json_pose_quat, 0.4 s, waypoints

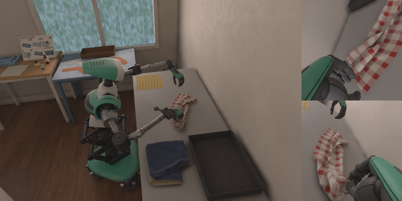R 558 -273 144, 15 17 -97, 63 74 22, 0, tips 16 45 122, 21 59 125, 4 59 125, -13 53 122, -28 55 109. L 681 198 109, 2 -2 -100, -60 80 -3, 27, tips 15 -27 124, 21 -69 125, 4 -70 125, -13 -71 122, -28 -74 109. Base. Camera 302 -1324 1173, 6 78 -62, 99 -13 -6
{"right": {"position": [0.558, -0.273, 0.144], "rotation": [0.040, 0.345, 0.932, 0.105], "gripper": 0.000, "thumb": [0.016, 0.045, 0.122], "index": [0.021, 0.059, 0.125], "middle": [0.004, 0.059, 0.125], "ring": [-0.013, 0.053, 0.122], "little": [-0.028, 0.055, 0.109]}, "left": {"position": [0.681, 0.198, 0.109], "rotation": [0.006, -0.315, 0.949, -0.015], "gripper": 0.027, "thumb": [0.015, -0.027, 0.124], "index": [0.021, -0.069, 0.125], "middle": [0.004, -0.070, 0.125], "ring": [-0.013, -0.071, 0.122], "little": [-0.028, -0.074, 0.109]}, "base": [0.000, 0.000, 0.000]}

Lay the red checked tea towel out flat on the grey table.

{"right": {"thumb": [0.019, 0.065, 0.111], "index": [0.020, 0.044, 0.120], "middle": [0.005, 0.050, 0.121], "ring": [-0.013, 0.054, 0.122]}, "left": {"position": [0.710, 0.178, 0.051], "rotation": [0.005, -0.221, 0.975, -0.003], "gripper": 0.032, "thumb": [0.015, -0.024, 0.124], "index": [0.021, -0.070, 0.126], "middle": [0.004, -0.070, 0.126]}}
